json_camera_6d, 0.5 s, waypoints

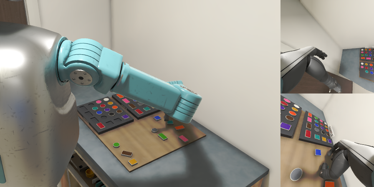R 110 100 1383, -2 86 51, 3 -51 86, 17, tips 17 24 106, 17 69 107, 6 43 74. L -321 -410 1127, -3 86 51, -10 51 -86, 96, tips 15 12 123, 21 -106 124, 4 -106 125. Base. Camera 830, 3 -86 -51
{"right": {"position": [0.110, 0.100, 1.383], "rotation": [-0.999, -0.031, 0.014, 0.027, -0.509, 0.860], "gripper": 0.017, "thumb": [0.017, 0.024, 0.106], "index": [0.017, 0.069, 0.107], "middle": [0.006, 0.043, 0.074]}, "left": {"position": [-0.321, -0.410, 1.127], "rotation": [0.995, 0.073, -0.074, -0.100, 0.505, -0.857], "gripper": 0.096, "thumb": [0.015, 0.012, 0.123], "index": [0.021, -0.106, 0.124], "middle": [0.004, -0.106, 0.125]}, "base": [0.000, 0.000, 0.000]}

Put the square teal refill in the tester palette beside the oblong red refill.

{"right": {"position": [0.130, 0.116, 1.386], "rotation": [-1.000, -0.029, -0.005, 0.010, -0.513, 0.858], "gripper": 0.017, "thumb": [0.017, 0.024, 0.106], "index": [0.017, 0.069, 0.107], "middle": [0.006, 0.043, 0.074]}, "left": {"position": [-0.321, -0.410, 1.127], "rotation": [0.995, 0.073, -0.073, -0.100, 0.505, -0.857], "gripper": 0.096, "thumb": [0.015, 0.012, 0.123], "index": [0.021, -0.106, 0.124], "middle": [0.004, -0.106, 0.125]}, "base": [0.000, 0.000, 0.000]}
